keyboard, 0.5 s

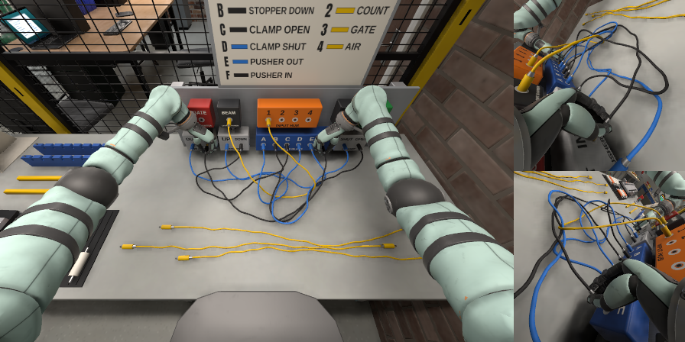R 238 486 471, 16 98 7, -99 16 -2, 6, tips 13 29 105, 20 46 106, 5 49 105. L -179 486 473, -15 98 9, -99 -15 5, 6, tips 13 -28 105, 19 -46 105, 5 -47 106. Base. Head 0 45. Camera 551, 0 79 62, 100 0 0

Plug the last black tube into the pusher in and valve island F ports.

R> d3 r1 w14 i6 q1 x6 L> a3 r1 w15 i7 e1 x6
